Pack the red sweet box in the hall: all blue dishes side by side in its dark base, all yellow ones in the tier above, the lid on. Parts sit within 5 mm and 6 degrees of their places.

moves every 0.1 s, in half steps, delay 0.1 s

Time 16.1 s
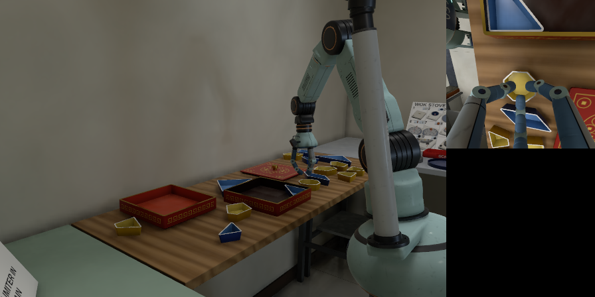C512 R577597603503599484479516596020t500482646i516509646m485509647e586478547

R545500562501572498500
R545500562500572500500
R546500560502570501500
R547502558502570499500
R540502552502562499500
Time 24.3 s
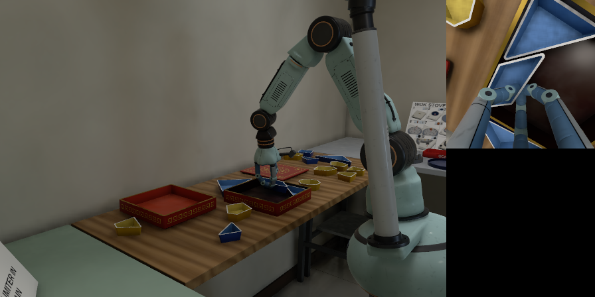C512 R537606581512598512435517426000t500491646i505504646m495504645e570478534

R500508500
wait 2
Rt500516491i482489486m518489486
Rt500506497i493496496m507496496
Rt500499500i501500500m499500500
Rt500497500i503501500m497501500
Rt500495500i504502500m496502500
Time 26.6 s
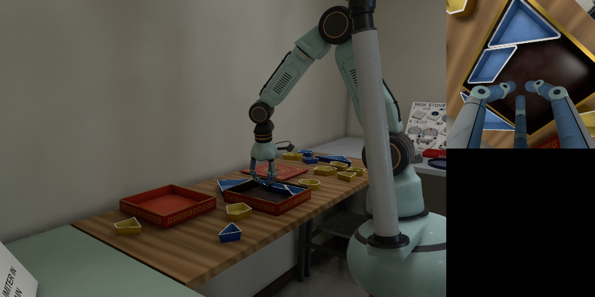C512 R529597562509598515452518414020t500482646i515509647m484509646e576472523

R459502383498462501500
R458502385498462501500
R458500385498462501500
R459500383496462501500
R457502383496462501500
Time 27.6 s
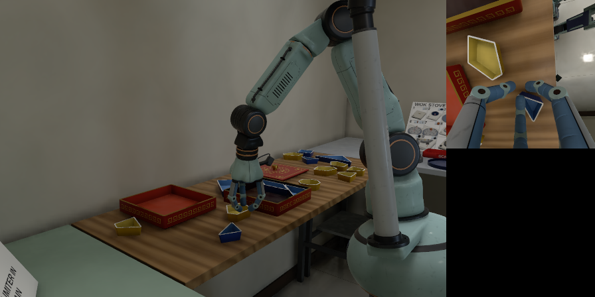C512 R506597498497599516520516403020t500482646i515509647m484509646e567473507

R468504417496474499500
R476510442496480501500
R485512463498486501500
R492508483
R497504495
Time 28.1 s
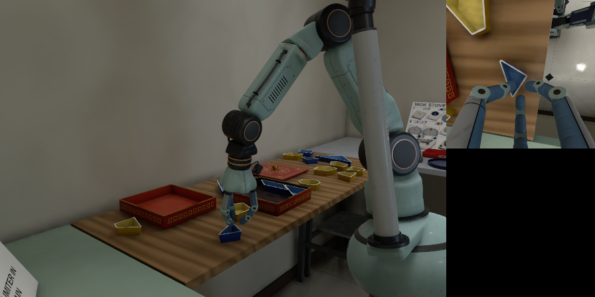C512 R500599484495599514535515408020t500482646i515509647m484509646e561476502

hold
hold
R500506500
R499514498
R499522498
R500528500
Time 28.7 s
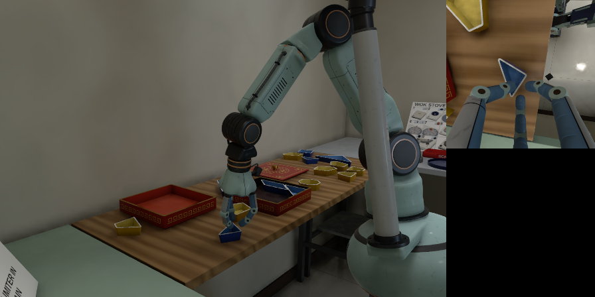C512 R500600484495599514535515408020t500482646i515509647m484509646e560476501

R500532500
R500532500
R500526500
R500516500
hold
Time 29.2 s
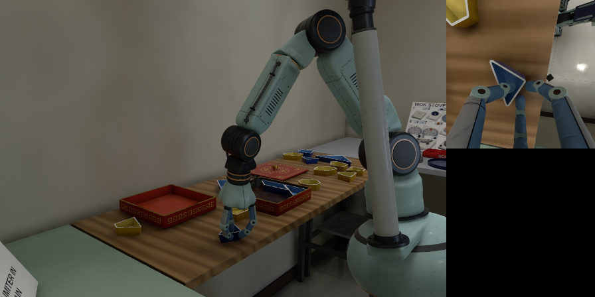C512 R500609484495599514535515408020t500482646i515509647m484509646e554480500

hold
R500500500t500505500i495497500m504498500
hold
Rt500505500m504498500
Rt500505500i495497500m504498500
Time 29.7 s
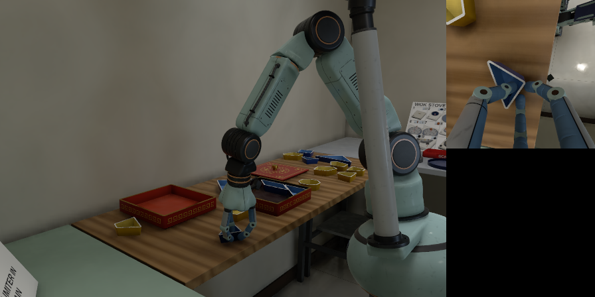C512 R500609484495599514535515408012t500486646i512507647m487507647e554480499

Rt500505500i495497500m504498500
Rt500505500i495497500m504498500
Rt500499500i500500499m504497500
Rm505497500
Rm505496499
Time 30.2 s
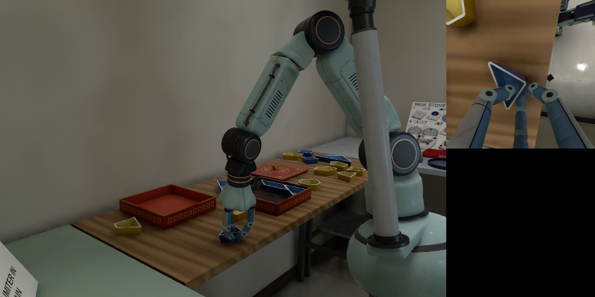C512 R500609484495599514535515408005t500488647i508505647m492505647e554480499

Rt500507497i493495497m505496496
Rt500515493i483490490m514491489
R500498500t500522488i475485482m522487482
R501484502500502500500t500522487i475485480m524486480
R504468509500506500500
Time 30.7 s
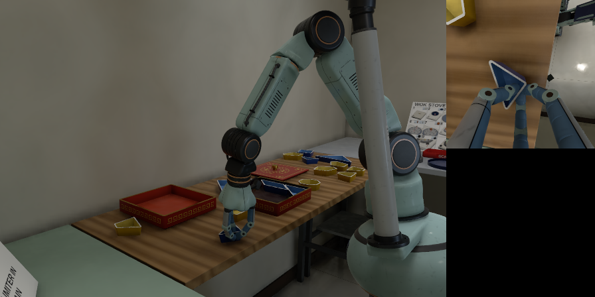C512 R500609484495599514535515407000t500491646i505504646m495504646e555479500

R510454532500518500500
R518446555500532500500
R529454578500546500500
R534468596500556500500
R536480605500564500500
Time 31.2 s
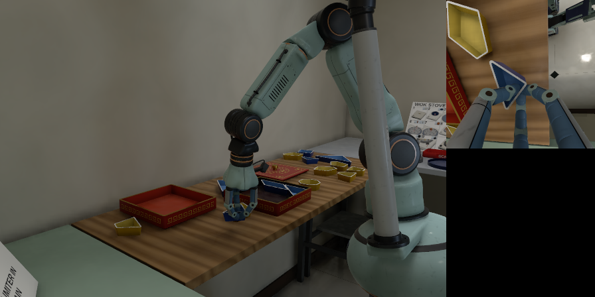C512 R505597498498599514507515401000t500491646i505504646m495504646e567473508

R537490607501566498500
R537496609501564498500
R537500609502564499500
R537500607502566499500
R537500609502566501500
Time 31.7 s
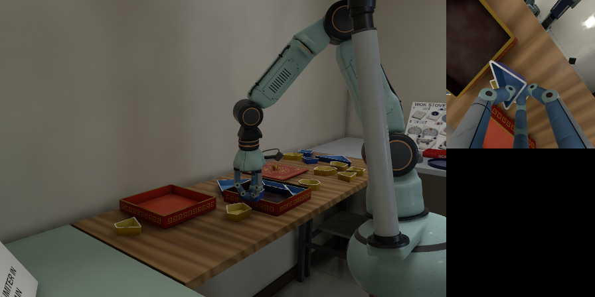C512 R516594527507599512449514415000t500491646i505504646m495504646e574471516

R537500609502564501500
R537502609502564499500
R537502607501564498500
R536500605502562499500
R529500591502554499500
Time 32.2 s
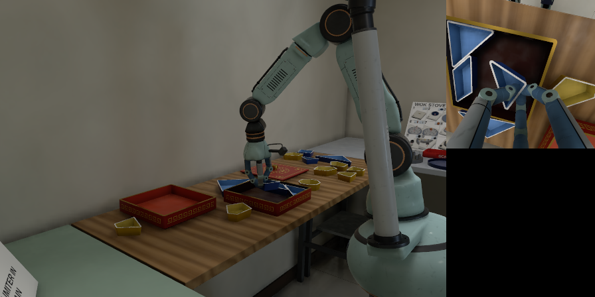C512 R526594557513599505409514460000t500491646i505504646m495504646e575472524

R525504575502544499500
R518506555502532499500
R513506537502522499500
R506504518502510501500
hold
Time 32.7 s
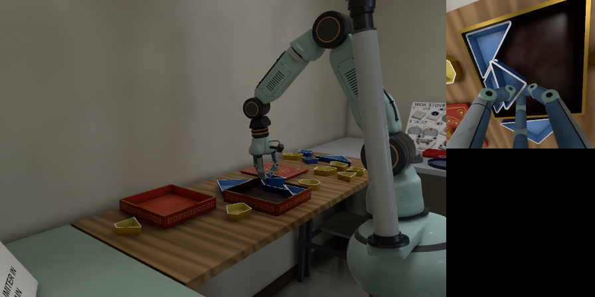C512 R532595572515599502402515491000t500491646i505504646m495504646e573475530

hold
hold
R500504500499498498500
R501508498497498497500
R501512498496498499500
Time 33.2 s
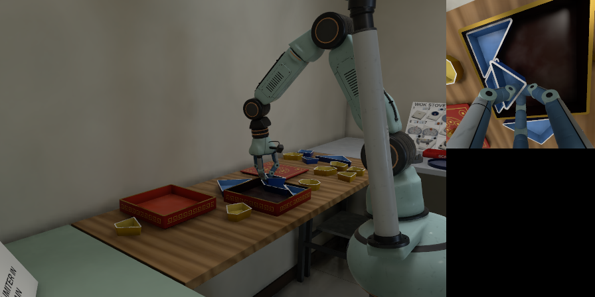C512 R532596573515599501402515491000t500491646i505504646m495504646e572475530

R502516501
R502522501500498500500
R500526500
R500526500
R499526502
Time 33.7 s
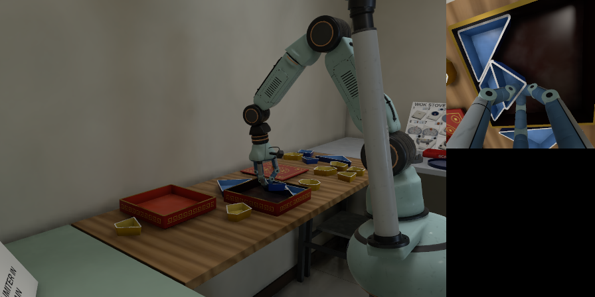C512 R532602573515599500402515490000t500491646i505504646m495504646e570477532

R501524504
R501522502
R501514502
R500506500
R500502500
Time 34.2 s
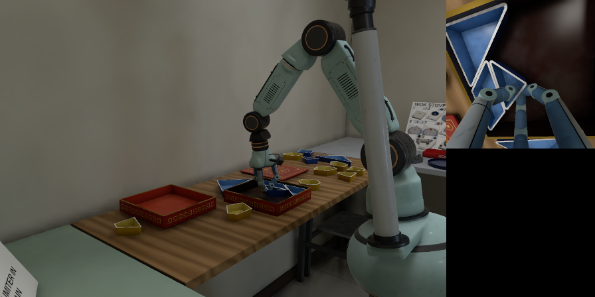C512 R532607573515599500402515490000t500491646i505504646m495504646e567479535

hold
hold
Rt500516491i481488486m518489486
Rt500505497i493496496m507496496
Rt500499500i501500500m499500500
Rt500497500i503501500m497501500
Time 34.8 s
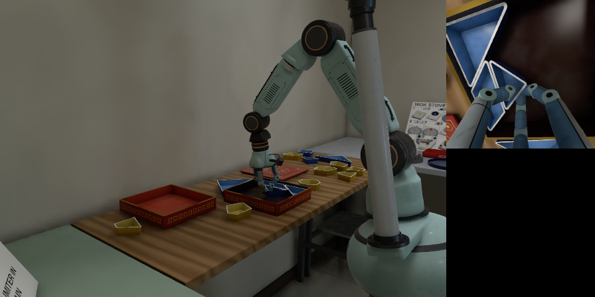C512 R532607573515599500402515490000t500490646i505505646m494504646e567480535

Rt500496500i504502500m496502500
Rt500492499i508504500m493504500
Rm493504500
Rt500497500
Ri503501501
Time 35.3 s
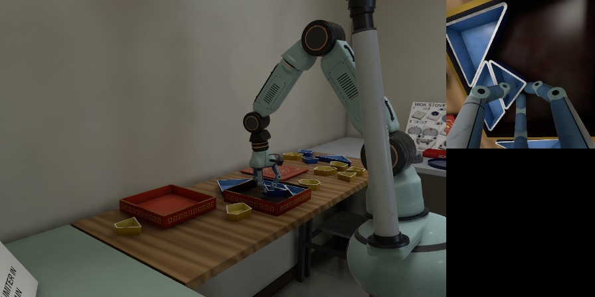C512 R532607573515599500402515490019t500481646i514509646m486509646e567480535

R498500499
R496498501
R498490501
R500480500
R500470500
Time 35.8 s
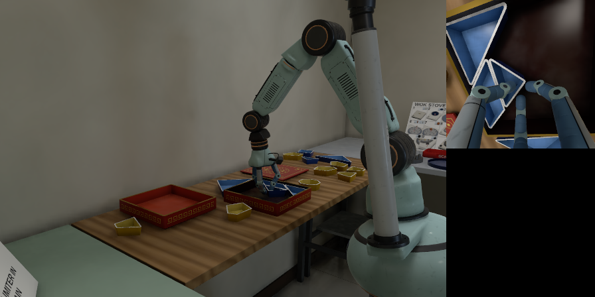C512 R532605573515599500402515490020t500482646i515509647m485509646e568479534

R497464503500504500500
R485464517500520500500
R472470534501538498500
R458484549499556498500
R450496557499568498500
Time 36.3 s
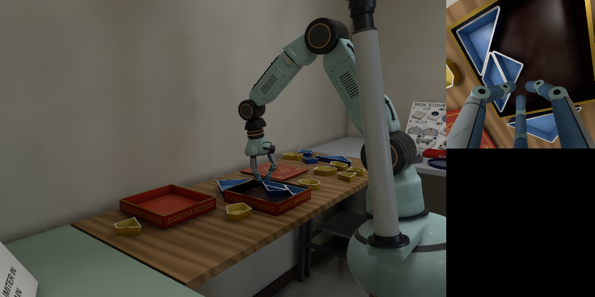C512 R526597580516599496403516516020t500482646i515509647m485509646e567480536

R448500563499574496500
R447502565501574496500
R448502563501572498500
R448500561500572500500
R448500561498572499500
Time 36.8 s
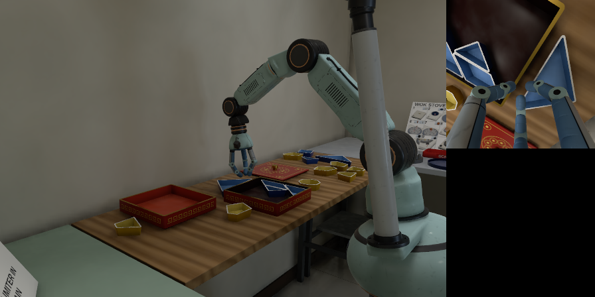C512 R512597597512598485436519575020t500482646i515509647m485509646e557494550

R451502559498570499500
R457502553498560499500
R466502543500550500500
R476508529500536500500
R485514519500522500500
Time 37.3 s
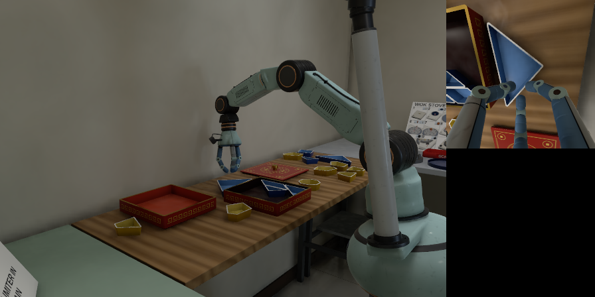C512 R501598610504598479483522596020t500482646i515509647m485509646e553508560

R492510508502510501500
hold
hold
hold
R501508502
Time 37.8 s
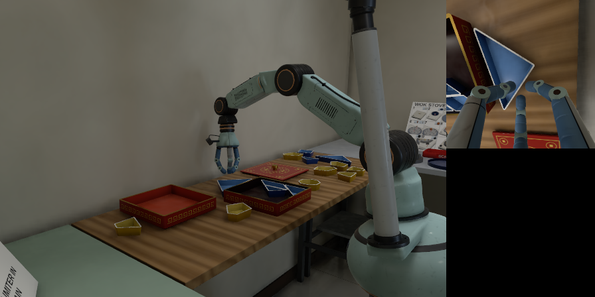C512 R500599611503598479487521597020t500482646i515509647m485509646e552509561

R501516502500498500500
R502522501
R502526501
R500530500
R500532500499500502500
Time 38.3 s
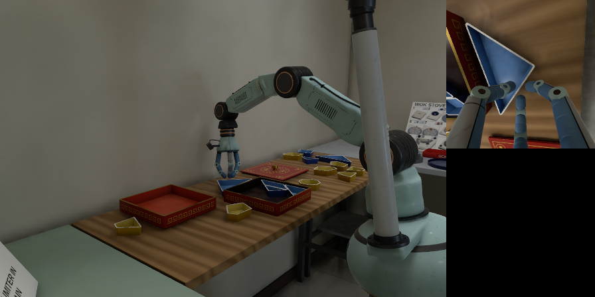C512 R500605611503598479487521597020t500482646i515509647m485509646e551512562

R500526500
R500516500500500500500
R500506500
R500502500
Rt500505500i495497499m503498500
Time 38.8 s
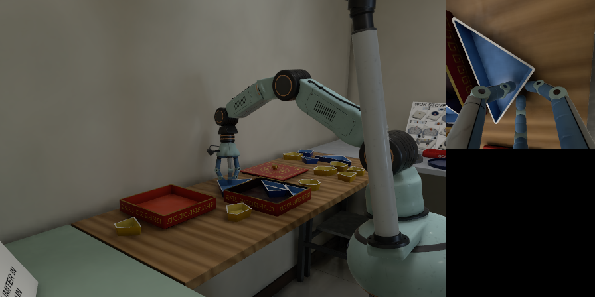C512 R500609611503598479486521597020t500482646i515509647m485509646e551514563

hold
Rt500505500i496497500
Rt500505500i496498500m503498500
Rt500505500i496498500m503498500
Rt500505500i496497500m503498500
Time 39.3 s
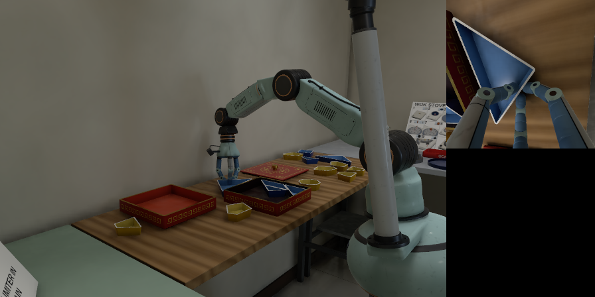C512 R500609611503598479486521597007t500489647i509506647m489507646e551514563

Rt500499500i496497500m504498500
Ri495496499m504497500
Rt500506497i495496496m504497497
Rt500515493i486491490m513492491
Rt500522488i478487482m521488483
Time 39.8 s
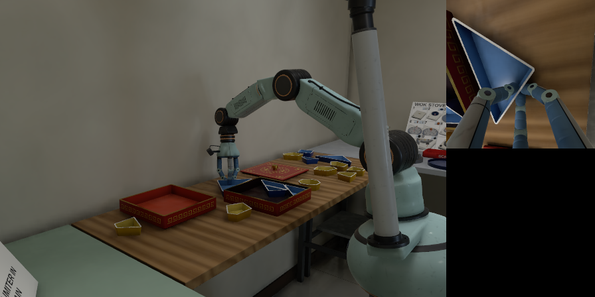C512 R500609611503598479486521597002t500489647i506504646m492505646e551514563

R500496500t500523487i476485480m522487482
R500480500t500521487
R500460500500498500500
R503436497500492500500
R505426489500482500500
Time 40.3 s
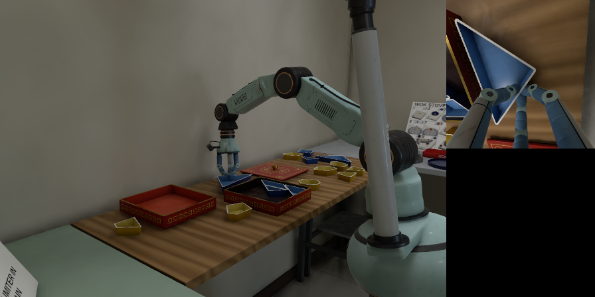C512 R501601611503598479484521596000t500492646i504505645m494505644e552510561

R508448477500456500500
R514480464498432499500
R515498459499424498500
R517500459501422498500
R518500457500422500500
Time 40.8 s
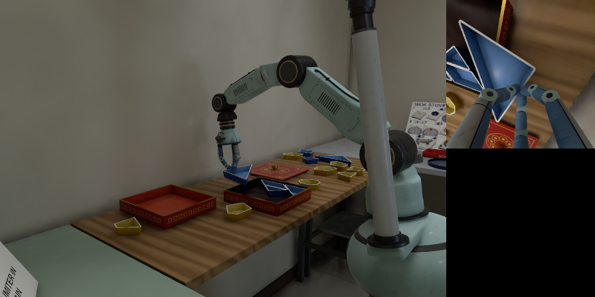C512 R504594602514598485433521571000t500492646i504505645m494505644e553501553

R518500457498422499500
R517500459499422498500
R518500457501420498500
R517498459501422498500
R517498459501422498500
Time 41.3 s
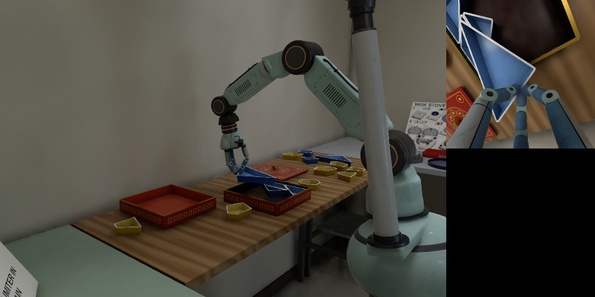C512 R509595591521598499402521506000t500492646i504505645m494505644e556491543

R518498457498422499500
R520498458498424499500
R519500460500424500500
R517500459501422498500
R520500458501422498500
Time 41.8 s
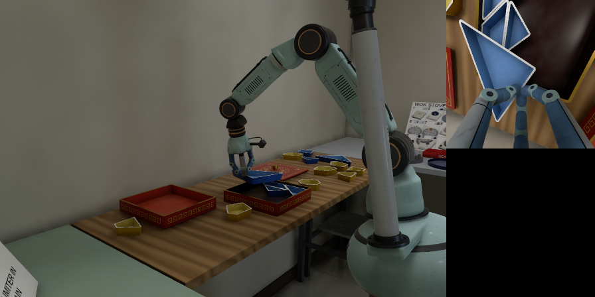C512 R514595579517598514425521438000t500492646i504505645m494505644e563481533

R520500458500422500500
R522498458500422500500
R519498460500424500500
R516500465500434500500
R514502471501444498500
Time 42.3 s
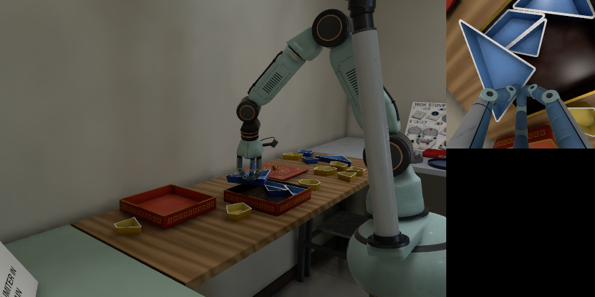C512 R518594570504598521478522405000t500492646i504505645m494505644e571474526

R512504478501458498500
R508506486498474499500
R504504493498488499500
R501500498500496500500
hold
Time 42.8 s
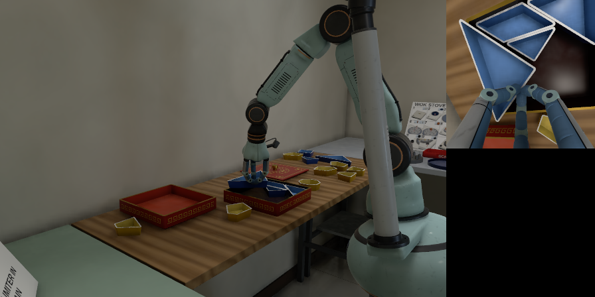C512 R520596565499598521507521403000t500492646i504505645m494505644e576472523

hold
R499500502502500501500
R498502501502498499500
R498504499502498499500
R500508500
R500516500
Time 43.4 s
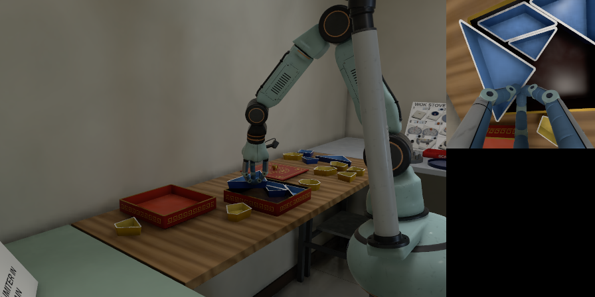C512 R520596565499597523508523403000t500492646i504505645m494505644e575472523

R500522500
R501526502
R501528504
R501526504
R503520505
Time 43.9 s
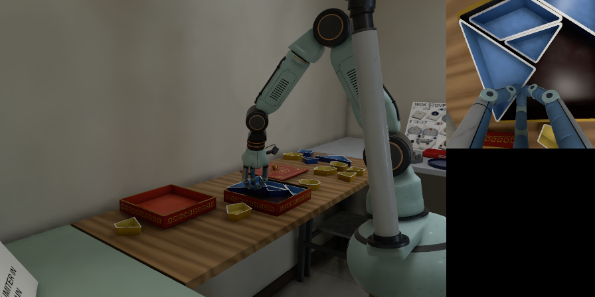C512 R520603566499597523508523403000t500492646i504505645m494505644e570475526

R501512502
R500506500
hold
R500502500
hold
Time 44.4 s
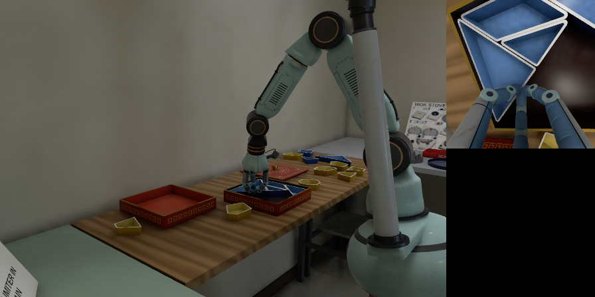C512 R521605566499597523508523403000t500492646i504505645m494505644e569475527

hold
R500500500
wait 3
Rt500513493i486490490m513491491
Rt500502499i497498499m502498499
Rt500498500i501501500m499501500
Rt500497500i503502500m497502500
Rt500493500i508504500m494504500
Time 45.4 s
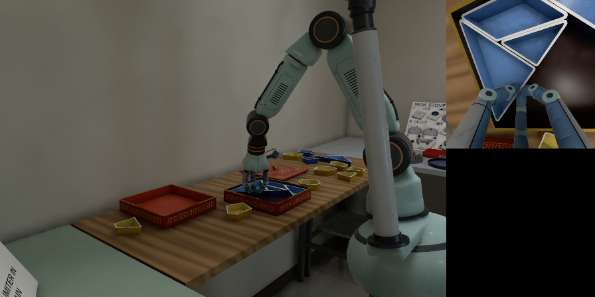C512 R521605566499597523508523403003t500489647i506506646m492506645e569475527

Rt500492499i508503500m495502500
Rt500494500i507502501m495502502
Rt500498500i505501501m496501502
hold
R501500498
R501498498i501500500m499500500
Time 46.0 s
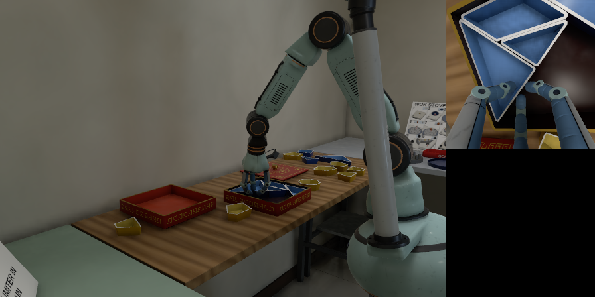C512 R521605566499597523508523403019t500482647i515509647m485509647e569475527

R501488498
R501476498
R500466500
R503460505501508498500
R511458513501528498500
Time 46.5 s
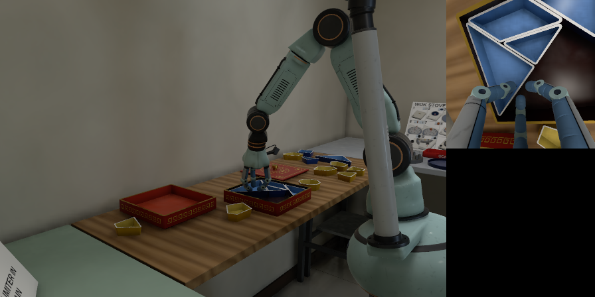C512 R521599566499597523507523403020t500482647i516509647m484509647e574473524

R519460522500548500500
R526474528500562500500
R529488533500570500500
R530496535500574500500
R530498535500572500500
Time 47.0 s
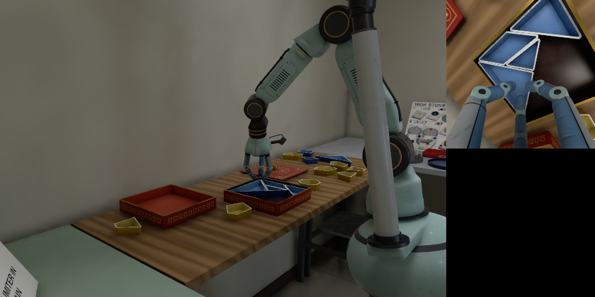C512 R527592572510597521463523410020t500482647i516509647m484509647e576472524

R530500533500574500500
R530500535500574500500
R530500535500574500500
R530500535500574500500
R530500533500574500500
